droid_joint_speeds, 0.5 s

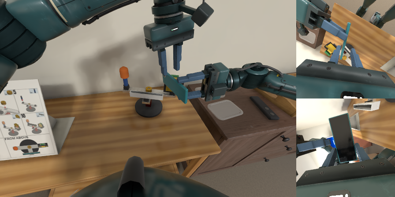R joints 78 76 -83 117 -16 48 6, 388 -141 261, 3 98 -18, 0 -18 -98, 58. L joints 109 -1 -77 74 -73 97 -83, 416 -105 319, -1 -17 -99, -31 94 -16, 32. Torso joints 354. Base. Head -6 43. Camera 112 -8 487, 73 -7 -68, -10 -100 0

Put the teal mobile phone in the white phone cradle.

[0.00, 0.00, 0.00, 0.00, 0.00, 0.00, 0.00, 0.57, -0.05, 0.00, -0.02, 0.02, -0.04, -0.06, 0.01, 0.71, 0.000, 0.000, 0.000, 0.000, 0.00, 0.00]
